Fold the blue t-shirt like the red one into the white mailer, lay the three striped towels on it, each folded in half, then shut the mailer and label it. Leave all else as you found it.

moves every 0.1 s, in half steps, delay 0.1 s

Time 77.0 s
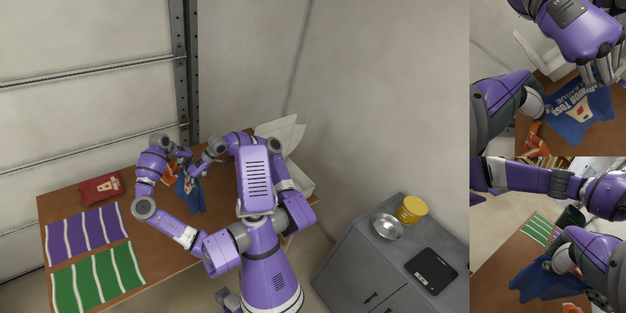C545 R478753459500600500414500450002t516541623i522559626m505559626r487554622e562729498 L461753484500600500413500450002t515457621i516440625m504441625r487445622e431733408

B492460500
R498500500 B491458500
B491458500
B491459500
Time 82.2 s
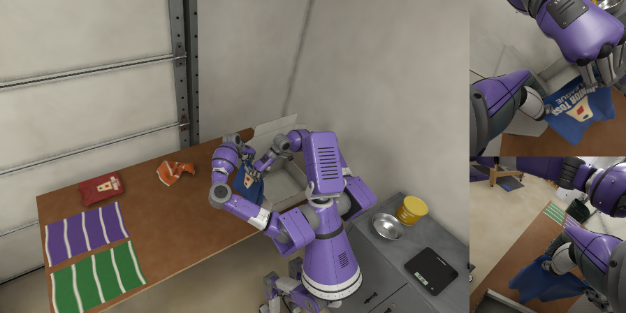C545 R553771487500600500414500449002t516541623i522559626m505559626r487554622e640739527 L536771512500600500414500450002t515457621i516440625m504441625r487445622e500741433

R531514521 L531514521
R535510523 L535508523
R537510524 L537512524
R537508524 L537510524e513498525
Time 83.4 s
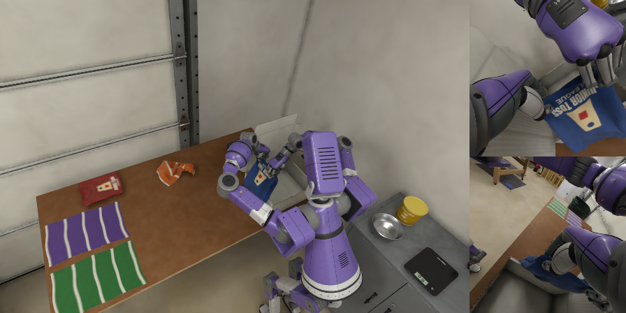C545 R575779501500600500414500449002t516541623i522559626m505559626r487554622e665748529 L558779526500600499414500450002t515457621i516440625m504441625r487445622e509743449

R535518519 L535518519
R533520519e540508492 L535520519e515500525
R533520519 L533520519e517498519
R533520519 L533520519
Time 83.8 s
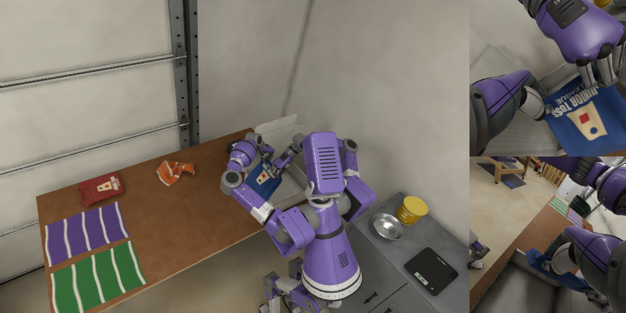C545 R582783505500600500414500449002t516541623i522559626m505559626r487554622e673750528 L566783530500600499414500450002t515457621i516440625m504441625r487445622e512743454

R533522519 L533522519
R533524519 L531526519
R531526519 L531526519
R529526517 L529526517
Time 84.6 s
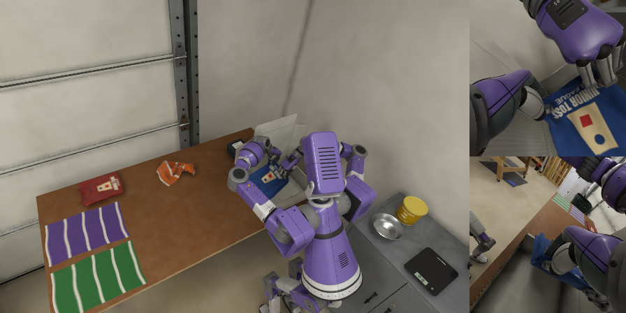C545 R595795512500600500414500449002t516541623i522559626m505559626r487554622e686757523 L578794537500600500414500450002t515457621i516440625m504441625r487445622e521749463

R527532515 L525534515
R527534515 L527534515e519510515
R525534515 L525532515
R525534515 L525534515502500500500
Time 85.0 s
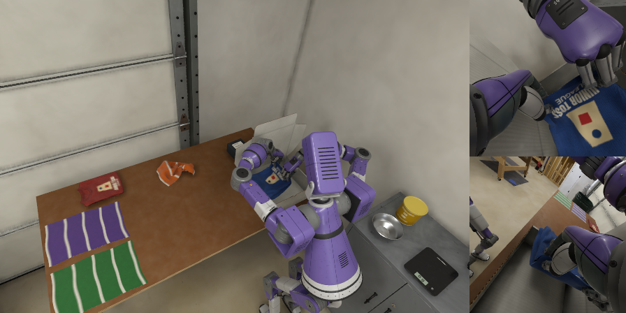C545 R600802515500600500414500449002t516542623i522559626m505559626r487554622e692759520 L583801540500600500414500450002t515457621i516440625m504441625r487445622e525751467

R525534515 L523536515
R523534515 L523534515
R523536513 L523534513
R523536513 L523536513
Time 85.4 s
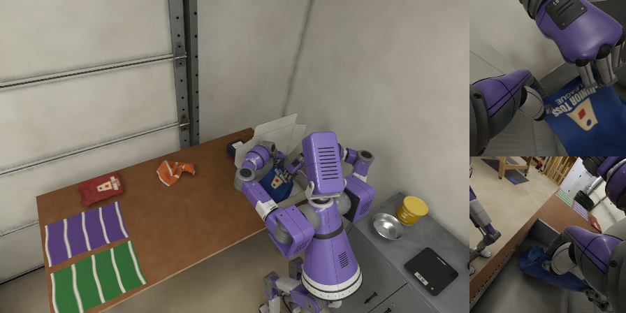C545 R605809518500600500414500449002t516542623i522559626m505559626r487554622e696762518 L588809543500600500414500450002t515457621i516440625m504441625r487445622e529756470

R523536513 L521538513
R521536513 L521538513
R522536511 L521536513
R521536513e512500491 L523536513e527516515
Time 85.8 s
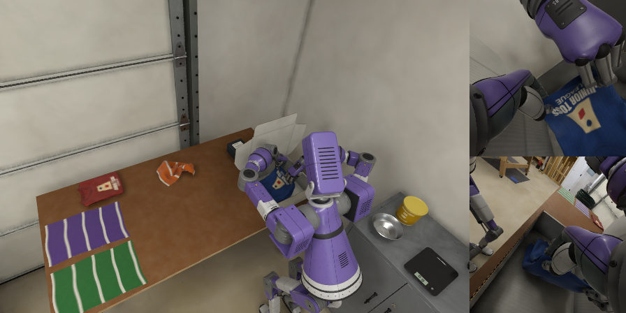C545 R610817521500600500414500449002t516542623i522559626m505559626r487554622e699764515 L593817546500600500414500450002t515457621i516440625m504441625r487445622e535761473

R521536513 L521536513e527514513
R521536513 L521538513
R522538511 L519536513t505470483
R521538513 L519536513e530538507
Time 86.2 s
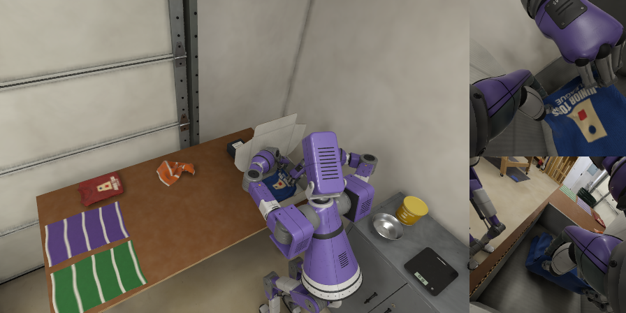C545 R614824524500600500414500450002t516542623i522559626m505559626r487554622e701764514 L597824549500600500414500450002t515457621i516440625m504441625r487445622e541765475

R522536511 L522536511
R520534511 L520538511
R518530509 L518530511
R514522509 L512522508
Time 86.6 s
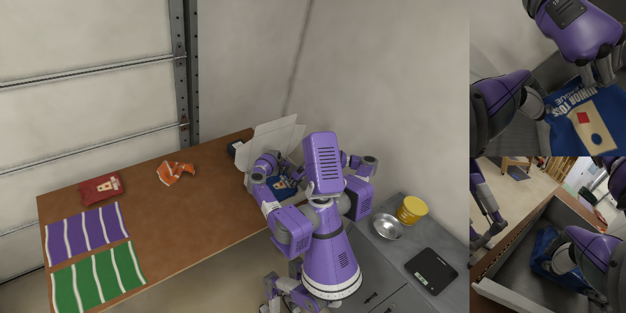C545 R618832526500600500414500449002t516542623i522559626m505559626r487554622e702766512 L602832551500600500414500450002t515457621i516440625m504441625r487445622e547771476

R506510504 L506510504
hold
hold
R500500500
hold
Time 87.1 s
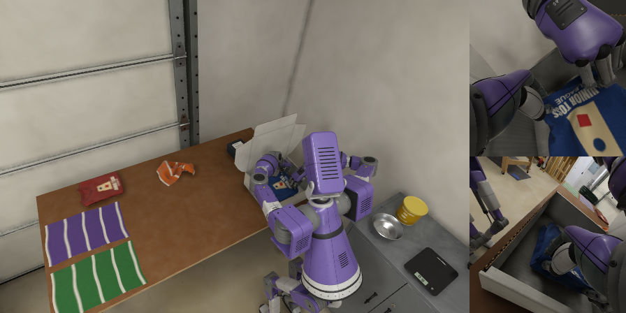C545 R619833526500600500414500449002t516542623i522559626m505559626r487554622e703766512 L603833551500600500414500450002t515457621i516440625m504441625r487445622e548772477

L500502500
R502506500 L500506502
R502510502 L502512502
R504514502 L504514502498500500500
R502512502 L504512502
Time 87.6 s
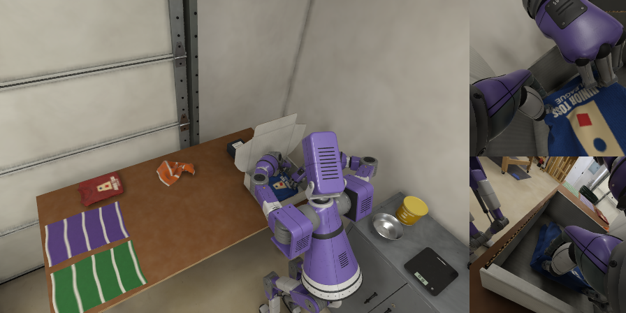C545 R619835527500600500414500449002t516542623i522559626m505559626r487554622e702767512 L603835552500600500414500450002t515457621i516440625m504441625r487445622e550773477

R502508500 L502508502
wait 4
Rt505533482i498476489m500487494 L500500500t505471485i503522491
Rt503521490i498484493m499492496r501501500 Lt503482492i504516494m500506497r500498500
Rt500502499i499496498m499499499r501506500 Lt501500500i504505499m500500499r500494500
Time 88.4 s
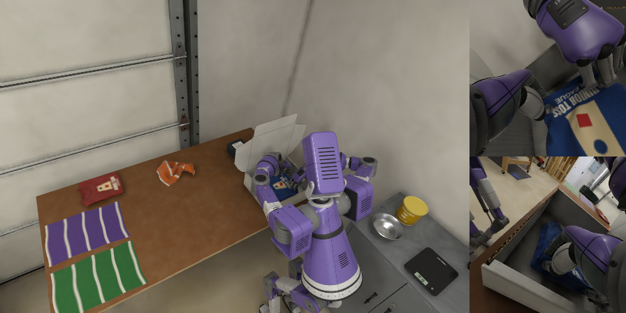C545 R620836527500600500414500450002t515541623i521559626m505559626r487554622e702767512 L603836552500600500414500450002t514458622i516440625m504441625r487445622e551774477

Rt500491502i500503500m500503500r501508499 Lt500510502i504498500m500497500r500493500
Rt500489502i501503500m500504500r500508499 Lt499512503i502497501m500497501r500494500
Rt500490502i501503500m500504500 Lt499511502i502497500m500497501
Rm500502500r500502500 Lt500506501i501498500
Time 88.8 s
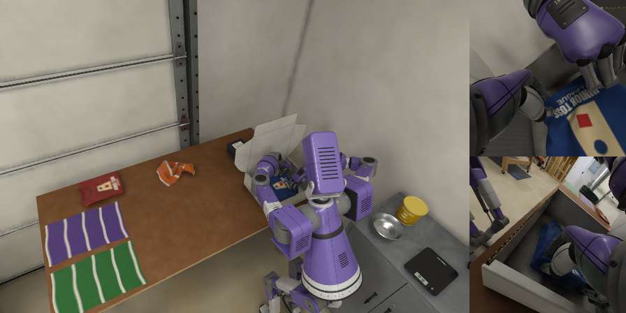C545 R620836527500600500414500450014t515533625i521562626m504562625r488562621e702767512 L603836552500600500414500450014t515467624i521438626m504438625r487438622e551774477

Rt500499500 Lt500501500m501500500
Rt500499499i500503500m500502500r500502500 Lt500502500i499497500m500497500r500497500
Rt500496499i500505500m500505500r500505500 Lt500503500i500495500m500495500r500495500
Li500496500
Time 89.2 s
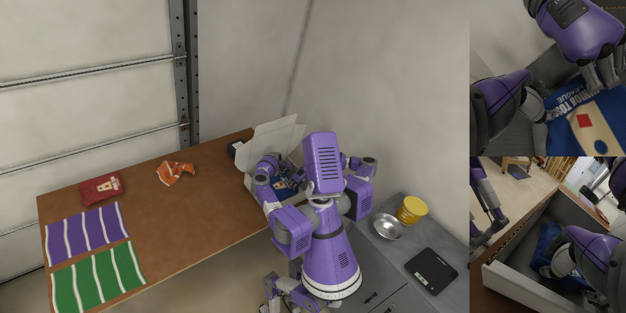C545 R620836527500600500414500450021t515529624i521565626m504565625r488565621e702767512 L603836552500600500414500450022t515472624i521435625m504435625r487435622e551774477

Rt500497500
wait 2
R500498500 L500496500
R500486500500500502500 L502486500
R500472502 L502472500
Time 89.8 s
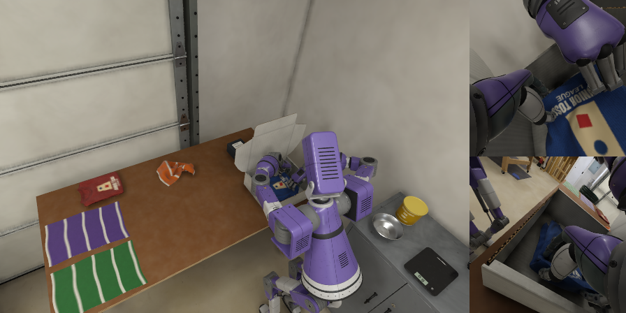C545 R620835527500600500414500450027t515526624i522568626m504568625r488568621e703767512 L603835552500600499414500450027t515474625i521432625m504432625r487432622e551773477

R500458502 L502458500
R500448500t500499500i499501500r500501500 L500446500t500501500i500499500r500499500
R498444498 L498442500e484462501
R496444498i500501500m500501500 L496444498t500502500i500498500m500499500r500498500
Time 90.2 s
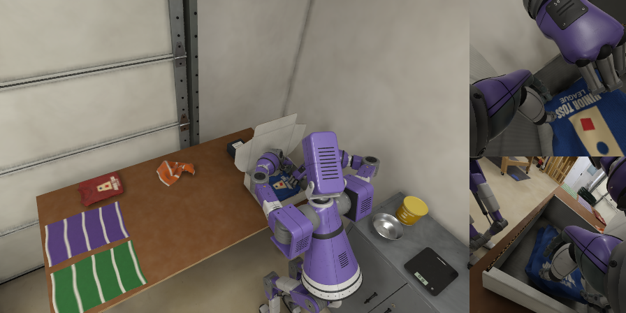C545 R620826527499600500414500450027t515525624i521568626m504568625r488569621e704764511 L603826552500600500414500450027t515474624i521432625m504432625r487432622e548767477

R496442498498500500500i500501500r500501500 L496444498500500498500i500499500
R496442496t500498500i500502500m500502500r500502500 L496444496t500502500i500498500m500498500r500498500
R494442494 L494442492
R494444488t500497500i500503500m500503500r500503500e502480500 L494442490t501503500i500497500m500497500r500498500
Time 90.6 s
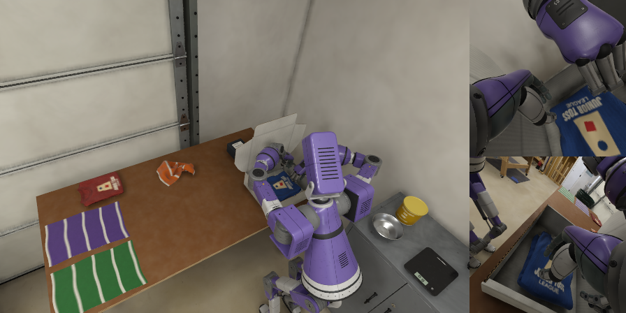C545 R619814526499600500414499450030t515524624i521570626m504569626r488570621e705761511 L603814551501600500414501450031t514476624i521430625m504431625r487430622e544761477

R493446486r500502500 L494446488
R493446486t500497500i500503500m500503500r500503500 L493444486t500503500i500497500m500497500r500497500
R493446486 L493446484
R495446486t501497500i500502500m500502500r500502500 L493448486t500502500i500498500m500498500r500497500e482464491
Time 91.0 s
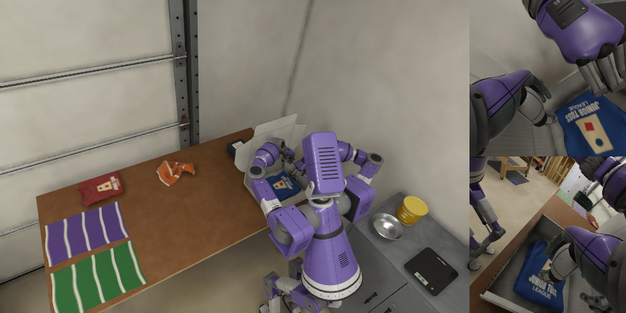C545 R617803523499600500414499450036t514521624i521573626m504573626r488573621e705758511 L601802549501600500414501450036t515479624i521427625m504427626r487427622e540755476

R496460488 L494460488t500502500
R496472492 L498470492
R498486496 L500486496
hold
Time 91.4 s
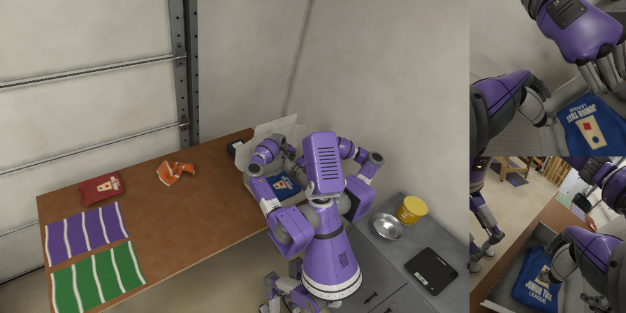C545 R617795521499600500414499450040t515519624i521574626m504574626r487575621e704757512 L601795546501600500414501450040t515481624i521426625m504426626r487425622e538750475

hold
hold
hold
B500502500
B500504500
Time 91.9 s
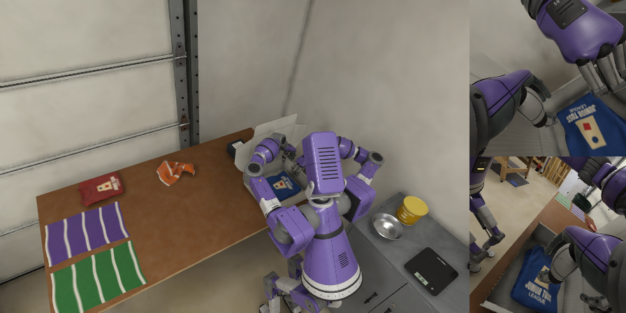C545 R617795521499600499414499450040t515519624i521574626m504574626r487575621e704757512 L600795546501600500414500450040t515481624i521426625m504426626r487425622e538750474

R498500500 L498500500 B500506500
B500507500
B499508500
B499510500
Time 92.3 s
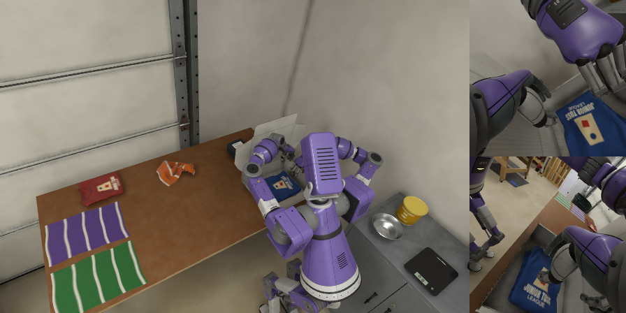C545 R614795520499600499414499450040t515519624i521574626m504574626r487575621e702757510 L598795545501600500414500450040t515481624i521426625m504426626r487425622e536750473

B499512500
B500514500
B500515500
B499516500
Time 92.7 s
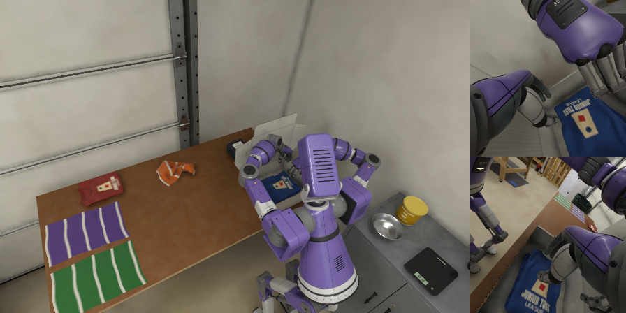C545 R609795517499600500414499450040t515519624i521574626m504574626r487575621e697757507 L593795542501600500414500450040t515481624i521426625m504426626r487425622e531750470

B499518500
B499520500
B499522500
B499523500
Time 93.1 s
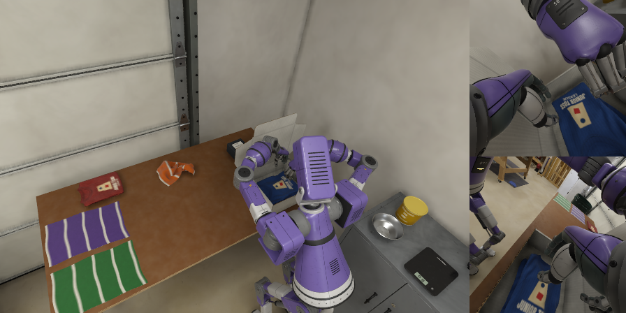C545 R603795512499600499414499450040t515519624i521574626m504574626r487575621e690757503 L586795537501600500414500450040t515481624i521426625m504426626r487425622e525750466

B499524500
B498526500
B498527500
B499528500
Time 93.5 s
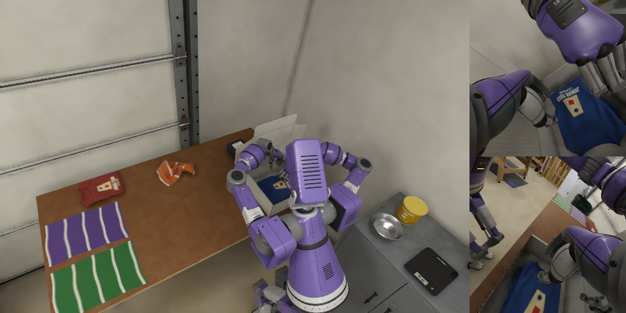C545 R594795506499600499414499450040t515519624i521574626m504574626r487575621e681757497 L578795532501600500414500450040t515481624i521426625m504426626r487425622e516750460

B499529500
B499531500
B498532500
B498533500
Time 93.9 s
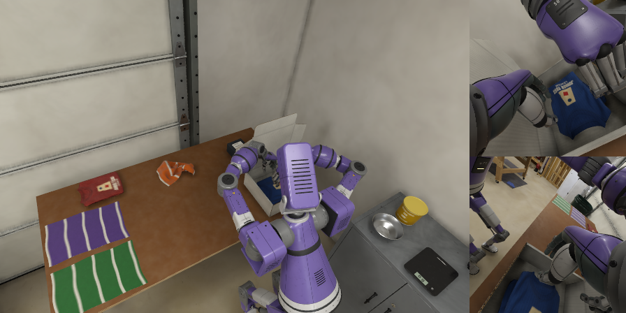C545 R583795500499600500414499450040t515519624i521574626m504574626r487575621e671757490 L567795525501600500414501450040t515481624i521426625m504426626r487425622e505750453

B498535500
B498535500
B498536500
B498537500
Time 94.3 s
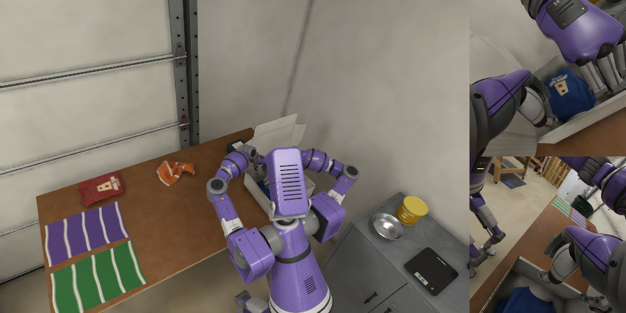C545 R571795491499600499414499450040t515519624i521574626m504574626r487575621e658757482 L555795517501600500414500450040t515481624i521426625m504426626r487425622e493750445

B498538500
B498539500
B498540500
B498540500
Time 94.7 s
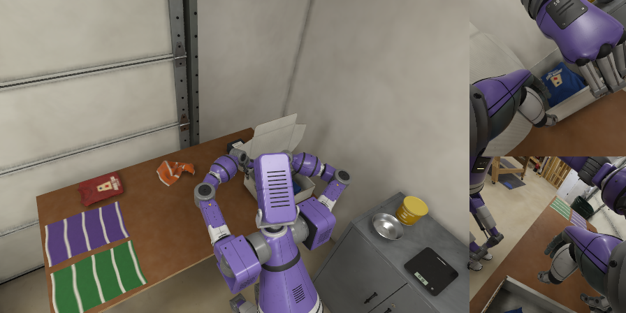C545 R557795482499600500414499450040t515519624i521574626m504574626r487575621e645757473 L541795508501600500414500450040t515481624i521426625m504426626r487425622e479750436

B498540500
B498541500
B498541501
B498542501
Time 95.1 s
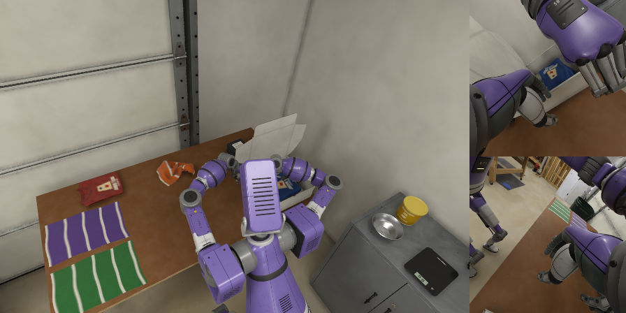C545 R543795473499600500414499449040t515519624i521574626m504574626r487575621e631757464 L527795498501600500414500450040t515481624i521426625m504426626r487425622e465750427

B498542500
B498543500
B498543500
B498543500
